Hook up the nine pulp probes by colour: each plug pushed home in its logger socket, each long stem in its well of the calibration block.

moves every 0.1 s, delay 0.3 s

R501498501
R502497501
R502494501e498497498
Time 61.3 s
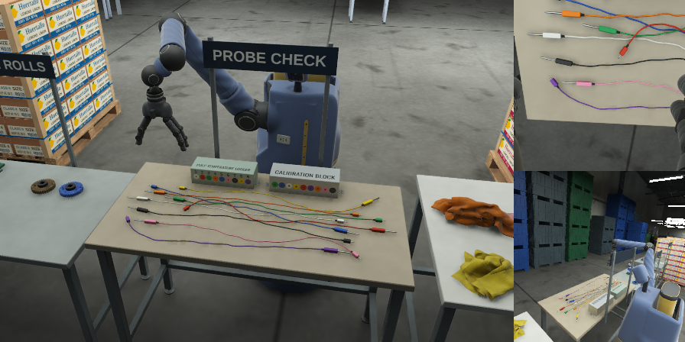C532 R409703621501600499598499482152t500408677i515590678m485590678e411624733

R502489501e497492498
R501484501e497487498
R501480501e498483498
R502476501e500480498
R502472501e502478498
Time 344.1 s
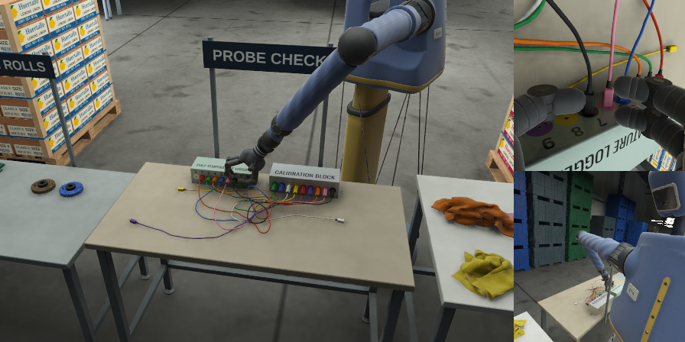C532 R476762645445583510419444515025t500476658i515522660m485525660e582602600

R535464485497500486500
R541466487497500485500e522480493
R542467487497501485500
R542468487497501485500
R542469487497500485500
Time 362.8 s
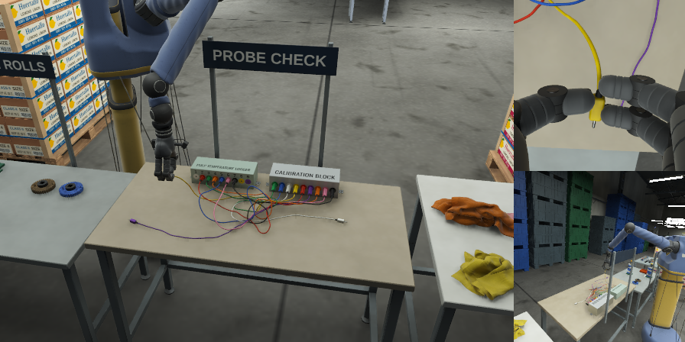C532 R416732605500600500482500402004t500484659i515508660m485512660e459572678

B516501493
B519501492
B522501490
B524501489
B526502488
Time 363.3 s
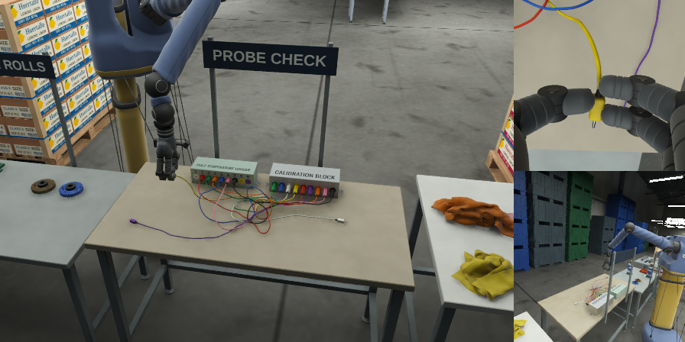C532 R418732606500600500480500402004t500484659i515508660m485512660e463572679

B529502488
B531502487
B533502485
B536502484
B538502483
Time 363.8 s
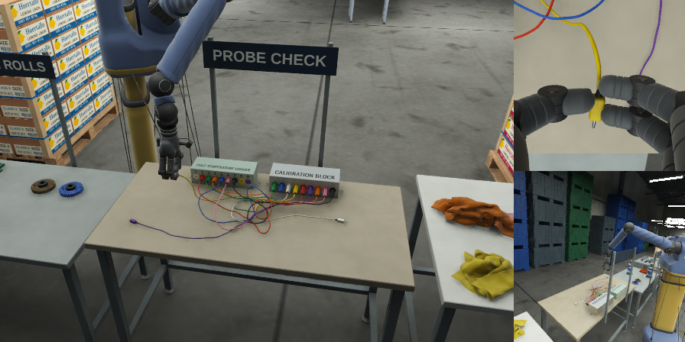C532 R421732608500600500476500403004t500484659i515508660m485512660e470572678

B540502482
B542502482
B544502481
B545502480
B548502479
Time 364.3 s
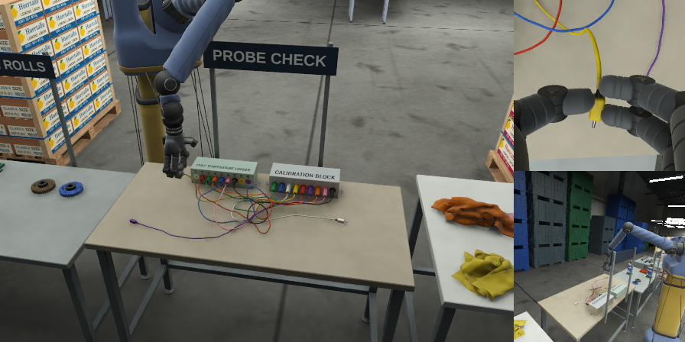C532 R426732610500600500470500405004t500484659i515508660m485512660e479573677

B550502478
B551502477
B552502476
B554502476
B556503475
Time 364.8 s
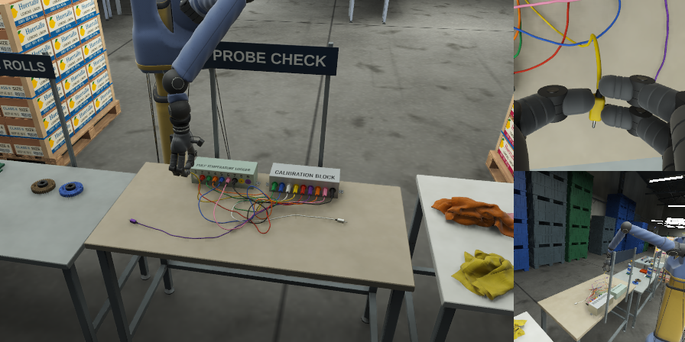C532 R432732612500600500462500407004t500484659i515508660m485512660e490573675

B557503475
B559503474
B560502474
R499499501 B561502473
B561503473
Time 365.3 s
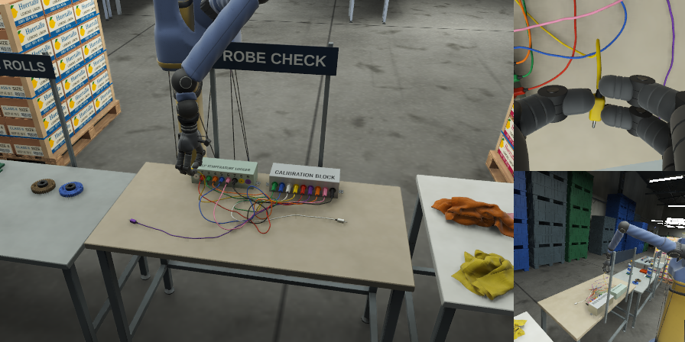C532 R439732615500600500454500411004t500484659i515508660m485512660e504572672

B562503472
B563502472
B565502471
B565503471
B565503471
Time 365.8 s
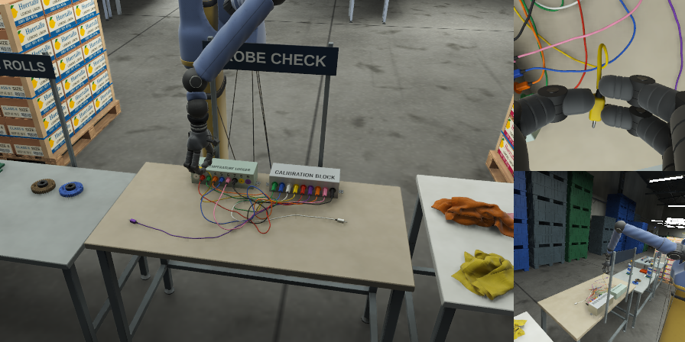C532 R448732616500600500445500417004t500484659i515508660m485512660e518573666

B566503471
B566503471
B566502471
B566502471
B566503471
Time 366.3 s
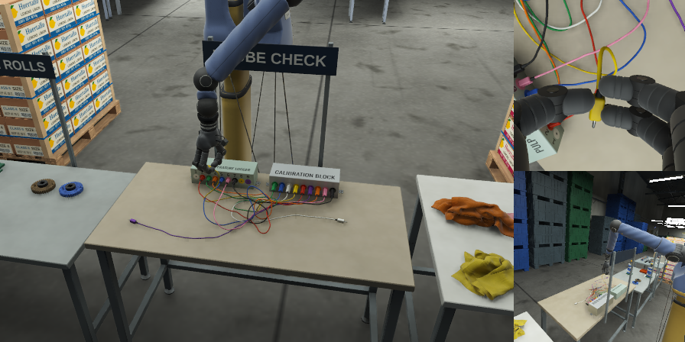C532 R457732617500600500436500423004t500484659i515508660m485512660e532573659

B566503470
B566502470
B565503471
B565503472
B565503472
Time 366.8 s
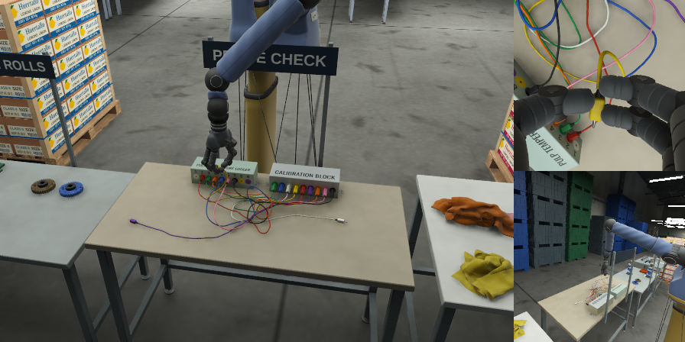C532 R466732617500600500428500431004t500484659i515508660m485512660e545573650

B564502471
B563502472
B562503473
B562503472
B561502473
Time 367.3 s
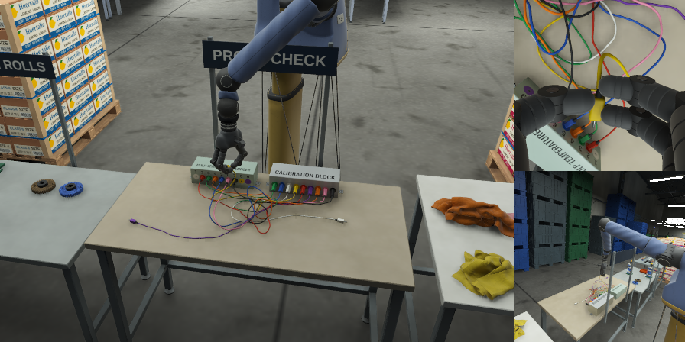C532 R475732616500600500420500439004t500484659i515508660m485512660e557573640

B559502474
B558503474
B557503475
B555502475
B554502476
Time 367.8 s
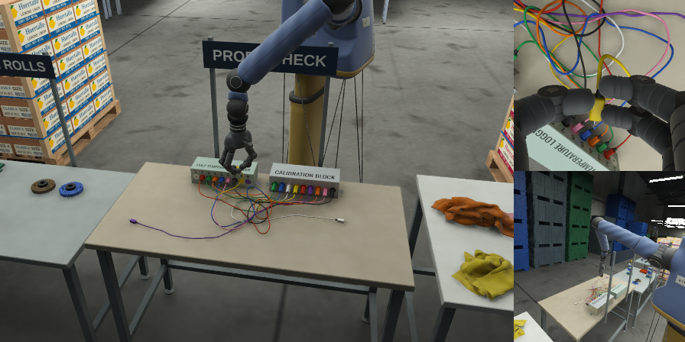C532 R483732614500600500415500448004t500484659i515508660m485512660e567573630

B553502477
B551502477
B549503478
B547503479
B545502480
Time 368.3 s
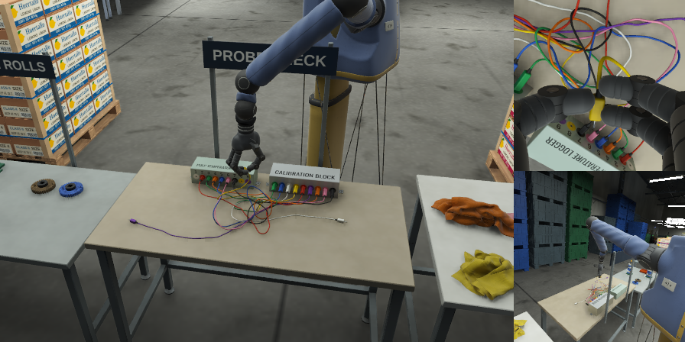C532 R490732611500600500410500456004t500484659i515508660m485512660e575573620

B544502481
B542502482
B539502482
B537502483
B535502484
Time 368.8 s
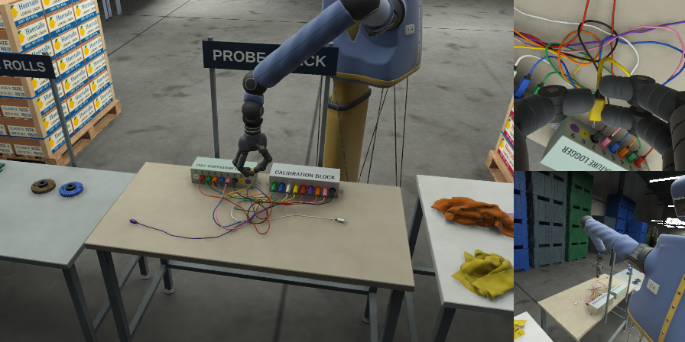C532 R496732609500600500407500463004t500484659i515508660m485512660e582573611

B533501486
B531501487
B528502487
B526502488
B524501490
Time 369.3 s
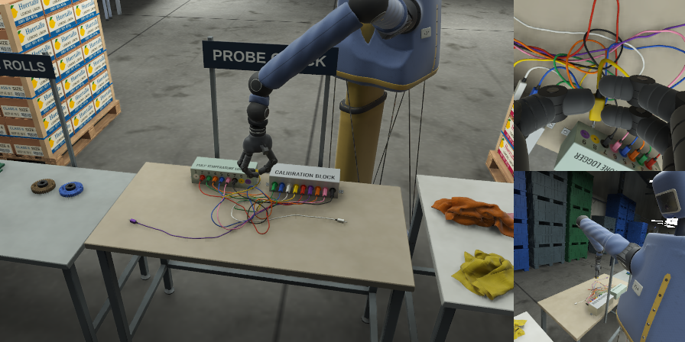C532 R501732607500600500405500469004t500484659i515508660m485512660e586573604

B521501491
B518501492
B516501493
B514501494
B511501495
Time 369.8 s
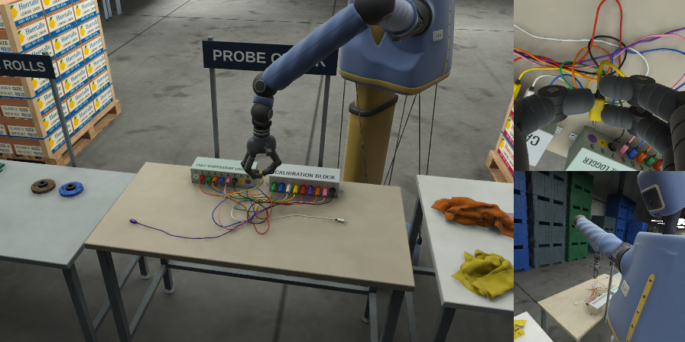C532 R504732605500600500404500472004t500484659i515508660m485512660e589573599

B508500496
B506500497
hold
hold
B496497503
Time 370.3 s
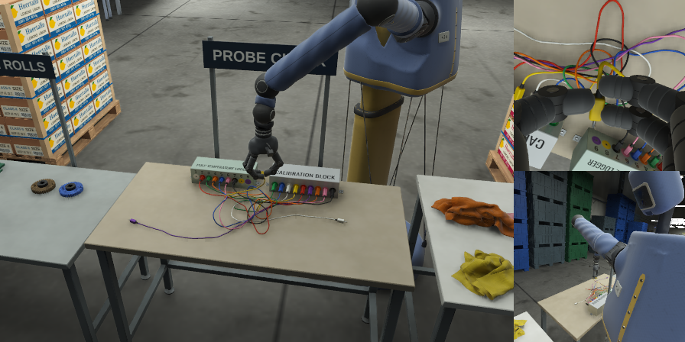C532 R505732604500600500403500474004t500484659i515508660m485512660e590573597

B491493505
B492495504
hold
hold
R504495501
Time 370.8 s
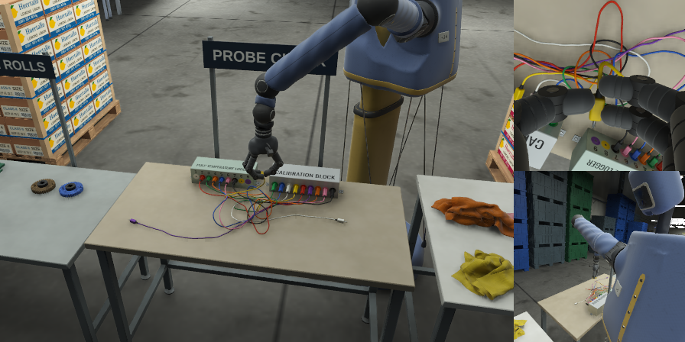C532 R504732603500600500404500473004t500484659i515508660m485512660e588573596

hold
hold
hold
hold
hold
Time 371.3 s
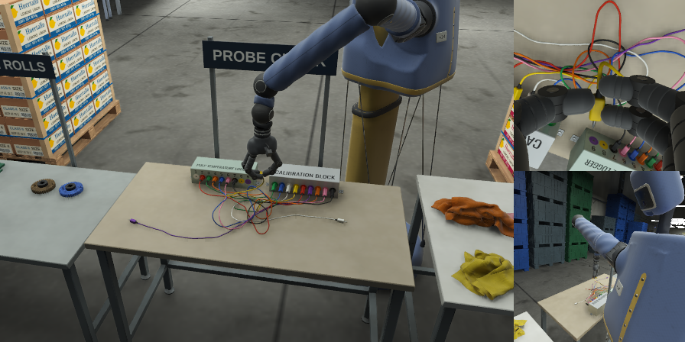C532 R504732603500600500404500474004t500484659i515508660m485512660e589572596

hold
hold
hold
hold
hold
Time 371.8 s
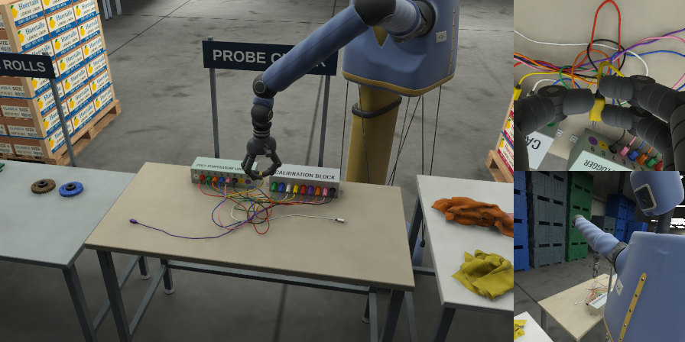C532 R503732603500600500404500474004t500484659i515508660m485512660e588572596

hold
hold
B498500501
B495500502
B494500503
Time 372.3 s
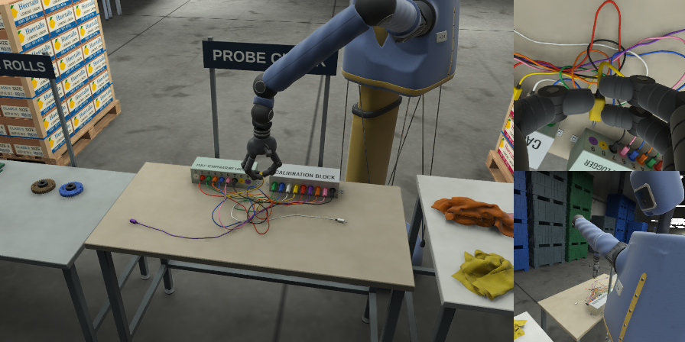C532 R503732603500600500404500474004t500484659i515508660m485512660e588572596

B496499502
B502500499
hold
hold
hold
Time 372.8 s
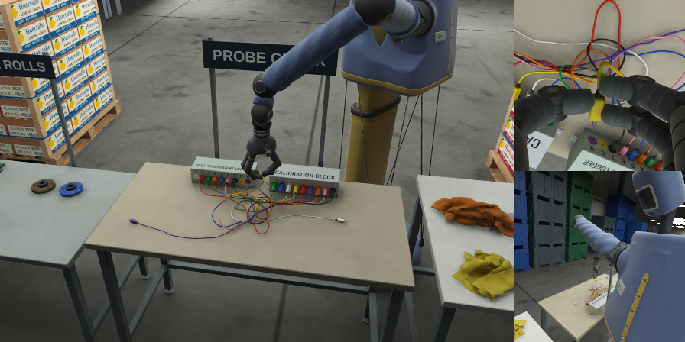C532 R503732604500600500404500473004t500484659i515508660m485512660e588572597

R492501512500502504500
R483504523499504507500
R476507531499506510500
R472509536499508513500
R473513536499509515500e485506506
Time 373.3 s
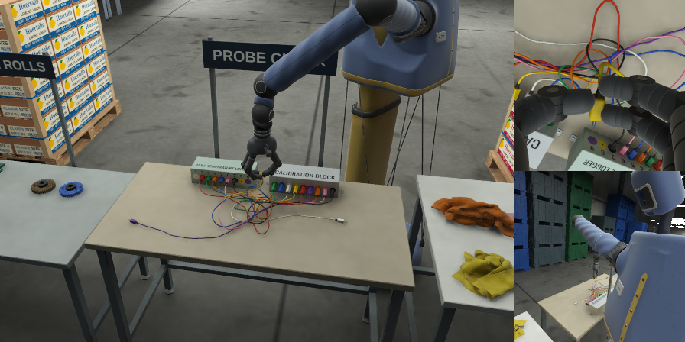C532 R501733606496600500403496475004t500484659i515508660m485512660e588573597

R478518535500508515500e483507507
R484525531501508515500
R489532527501508515500
R493539524501508515500
R495543522502509515500
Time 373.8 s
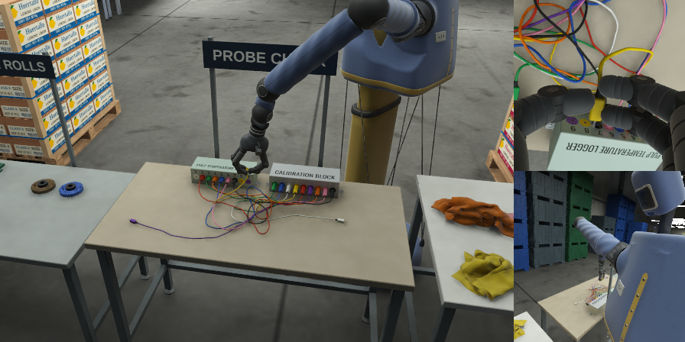C532 R487741624473596501404473489004t500484659i515508660m485512660e582578598

R494544522503509515500
R492542521503508514500
R492534517502506512500e468532516
R493524513502505509500e468525519
R497512508501503505500
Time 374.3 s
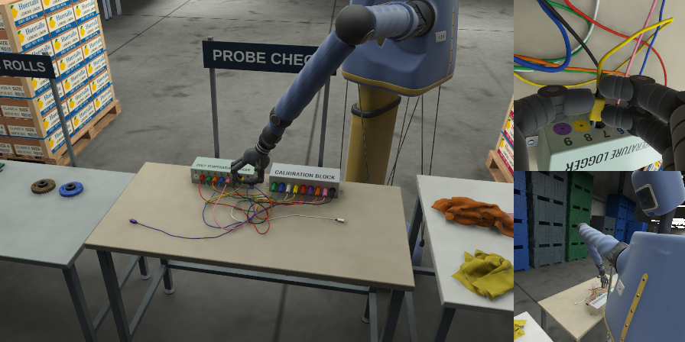C532 R482763636450586511414449502004t500484659i515508660m485512660e571593602

hold
R501499501500500501500
hold
hold
hold
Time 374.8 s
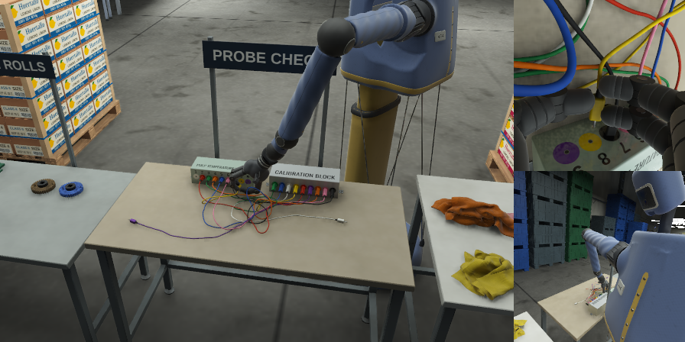C532 R480772640442580515420441506004t500484659i515508660m485512660e564599606

hold
hold
R499499502
hold
hold
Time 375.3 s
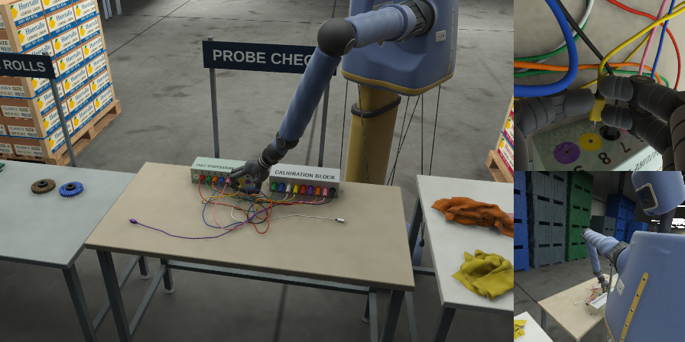C532 R480772640442580516420440506004t500484659i515508660m485512660e563599606

hold
R502499507
R504499514499501500500
R504499514
R503498511
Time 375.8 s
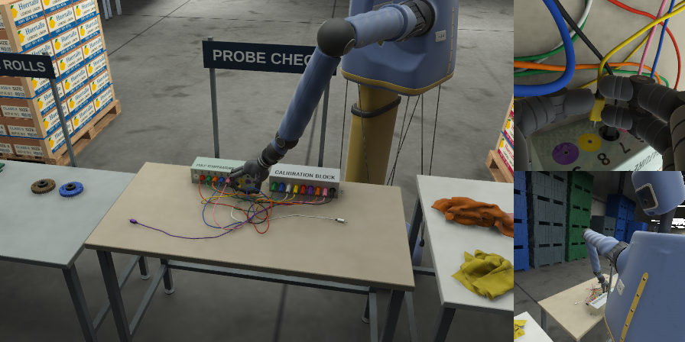C532 R480773641442580516420440506004t500484659i515508660m485512660e563599606

R502498508499500501500
R501499507
R501500507
R502499507
hold
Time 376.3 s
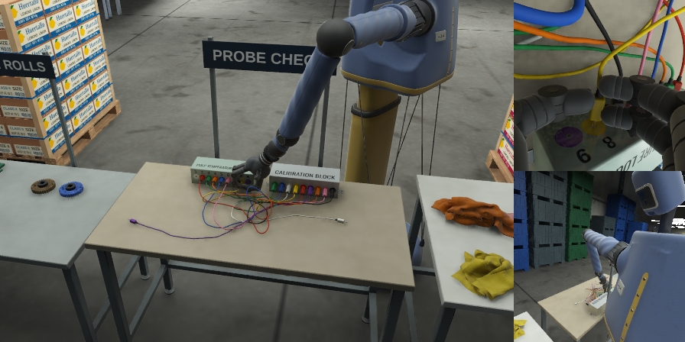C532 R481773646441579515421440508003t500484659i515508660m485513660e563600607

hold
R501499503
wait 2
R501499506
R502499508
R502499510
R502499511
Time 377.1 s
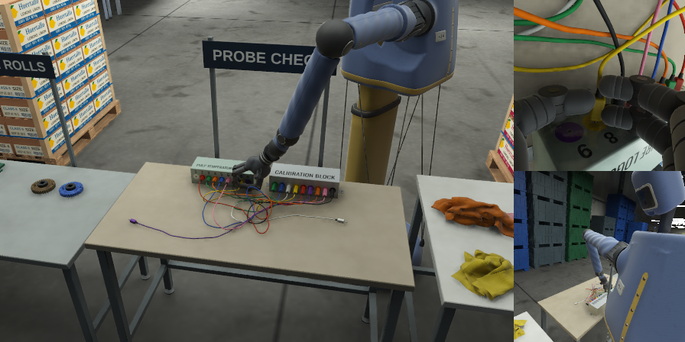C532 R481773648441579515421440508003t500484659i515508660m485513660e562600607

hold
hold
R502498505t500518488i500486491m500483491
R501498502t500508494i500497495m500493495
R501499501t500496499i500509499m500505499
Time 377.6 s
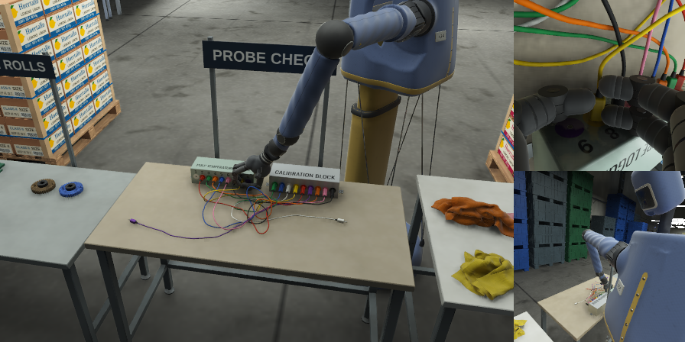C532 R481773649441579514421440508003t500484659i515509660m485513660e562600607

Rt500492500i500514500m500509500
Rt500491501i500514501m500510500
R500498501t500493501i500509501m500509500
Rt500498500i500503500m500506500
R500497500m500502500
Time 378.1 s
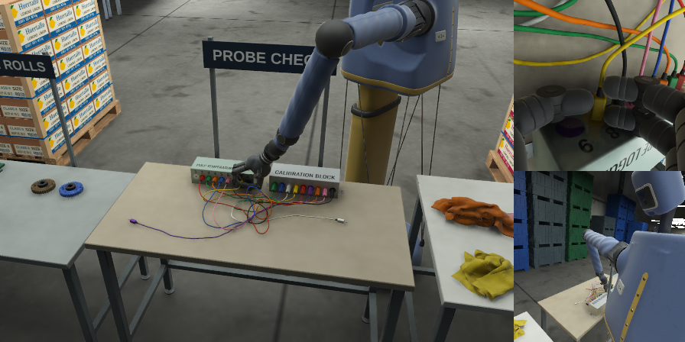C532 R481773649441579515421440508015t500480658i515517659m485518660e562600607

R504490496m500499500
R508481492500501499500m500498500
R510473490500504498500m500498500
R509467489499508497500
R509462487498512496500
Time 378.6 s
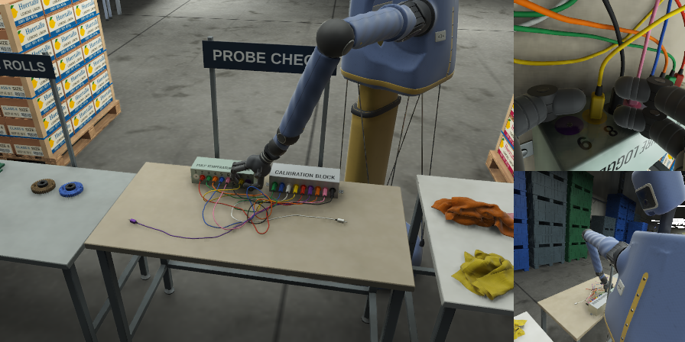C532 R482770648441580515420440508025t500476658i515523660m485524660e565597605

R510459487498516495500
R514463486497518494500
R520470485497518494500
R528480484496517494500
R535488484495517495500
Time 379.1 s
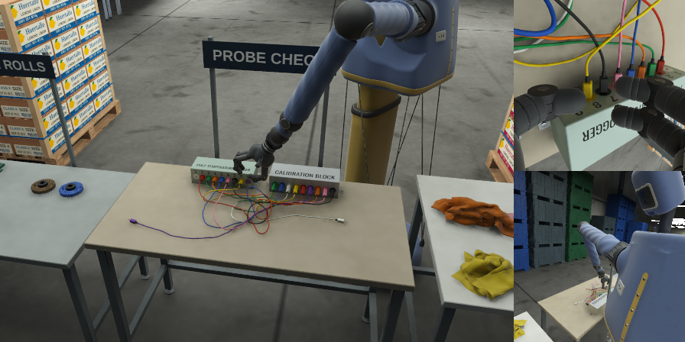C532 R488751641451584523420446526024t500476658i515523660m485523660e578578600

R540494485495518495500
R542497484495518495500
R542497483495517495500
R543497484495517495500
R543498484495518495500
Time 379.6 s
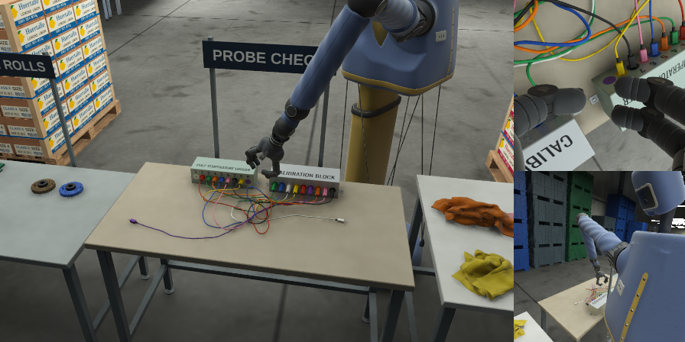C532 R506744632468590529429457555024t500476658i515523660m485523660e583564603

R542498484495518495500e496491508
R541500484494517495500
R541503484494517496500
R540506483494517497500
R539509483494517497500
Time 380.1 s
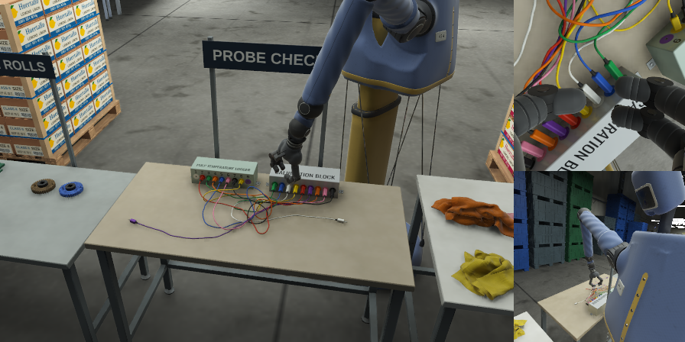C532 R530743622485595528448468579024t500476658i515523660m485523660e583556608

R539511482493517498500
R538514482493517498500
R538517482493517499500
R537518482493517500500
R537519482493517500500
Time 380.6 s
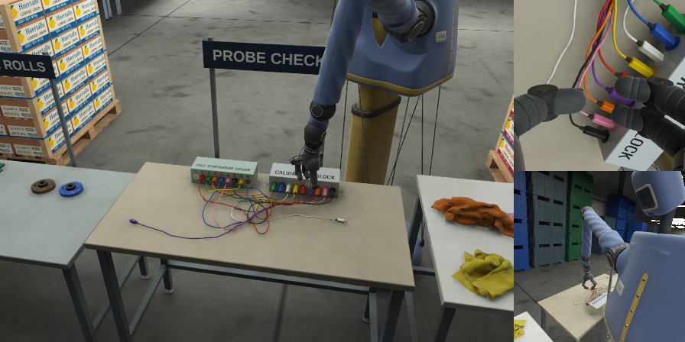C532 R552748612497598520476480595024t500476658i515523660m485523660e576555612

R537519482493517499500e485523499
R537519482492517499500
R535518482492516500500
R530515486494514500500
R523510490496510500500
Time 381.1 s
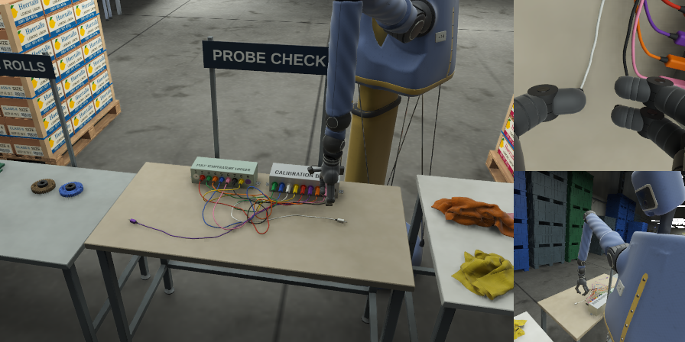C532 R572759600503600508508492599024t500476658i515523660m485523660e569564613

R513505495497505500500
hold
hold
hold
hold
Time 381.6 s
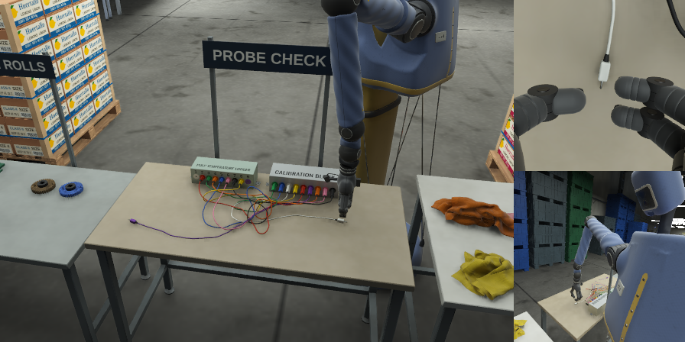C532 R585765594503600499526500596024t500476658i515523660m485523660e565571613

R493511506500504500500
R488522509500508500500
R489525509500507500500
R493521505500504500500t500503500i500496500m500496500
R497518504500502500500t500504500i500495500
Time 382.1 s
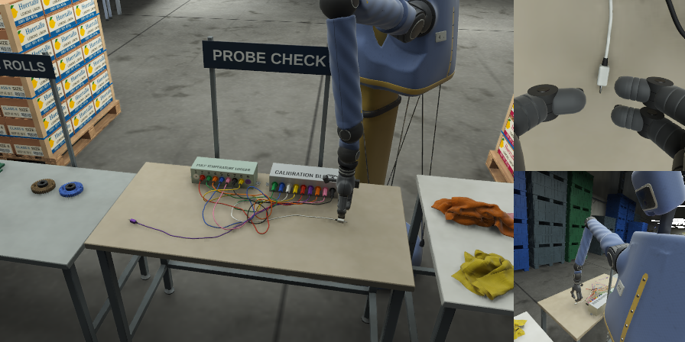C532 R582770596503600499532500595024t500476658i515523660m485523660e562576613

R500514503499501500500m500495500
R501508502t500503500i500495500m500495500
Rt500503500i500495500m500495500
Rt500503500i500495500m500495500
Rt500503500i500495500m500495500
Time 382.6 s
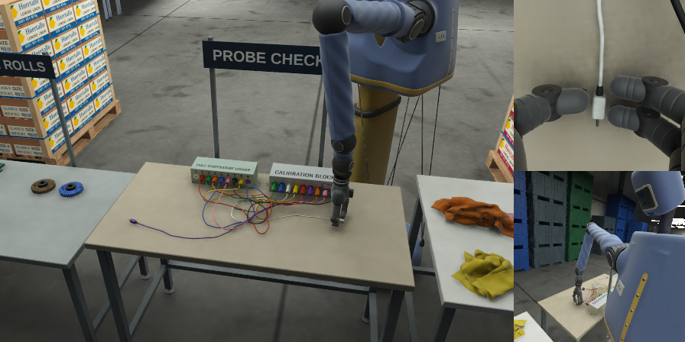C532 R580780597503600499536500593015t500480658i515518660m485518660e559585613

Rt500501500i500495500m500499500
Rt500499500i500495500m500501500
Rt500498500i500495500
Ri500495500
Ri500495500
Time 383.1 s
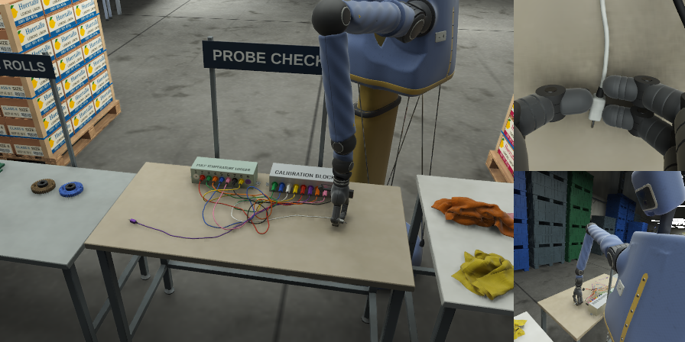C532 R580780597503600498536500593008t500482659i515511660m485514660e559585613

Ri500495500
Rt500505498i500497498m500497499
Rt500513494i500492495m500491496
R500498501t500519490i500488491m500486493
Rt500519489i500486490m500485491
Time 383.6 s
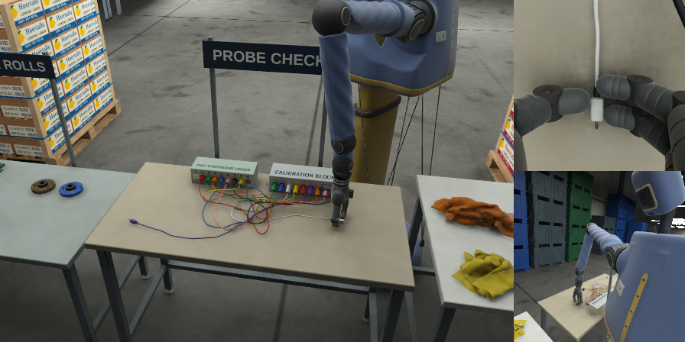C532 R580780597503600499536500593007t500480659i515506661m485515660e559585613

Rt500519489i500485490m500484492
Rt500519488
Rt500520488i500484490
Rt500520487i500483489m500483491
R504496498
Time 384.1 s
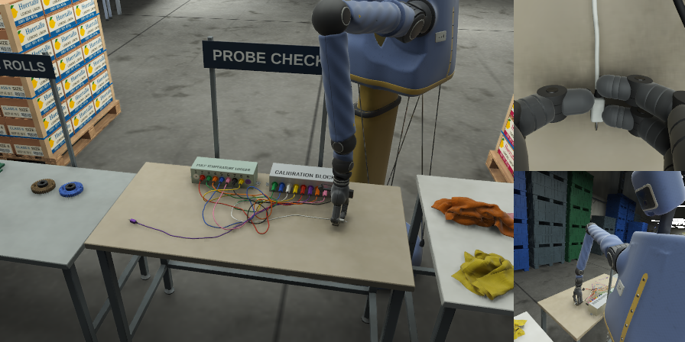C532 R580780597503600499536500593004t500484658i515506660m485513660e559585613

R510491492t500521486i500482488m500482490
R515489485
R518492481500499501500
R520496478501498501500
R520498477501498501500
R520498476500498500500
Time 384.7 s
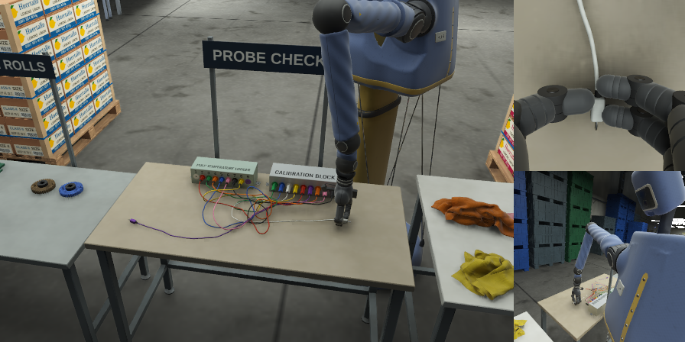C532 R585777592503600498536500593003t500484659i515507661m485513660e559584613

R520498477500498500500
R520497477500498501500
R521497477500498501500
R521498477500498501500
R520498477500498501500
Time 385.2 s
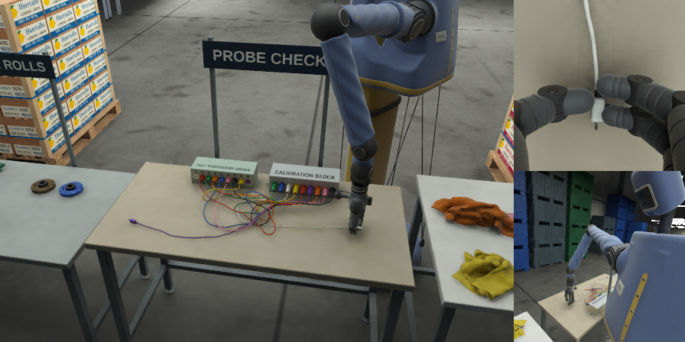C532 R595776578502600500532500595003t500484659i515507661m485513660e557592613

R518497478500498501500
R514495480500497501500
R501487486499495501500
R483477495499492500500e508469497
R468468501500489500500e514447497
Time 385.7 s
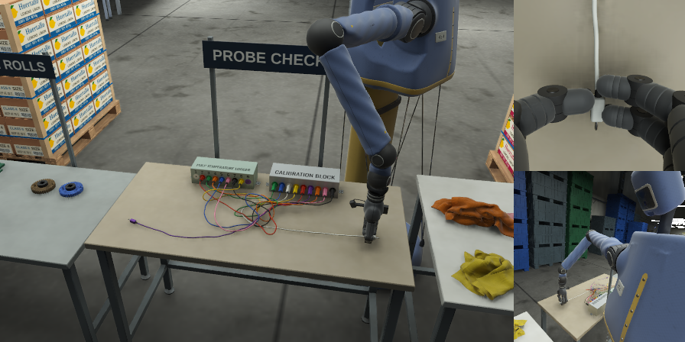C532 R606776565501600500528499596003t500484659i515507661m485513660e554605613

R460463504500488500500e516443500
R457462505500488500500e514448504
R456462505500488500500e513453506
R457463505500488500500
R457463504500487500500
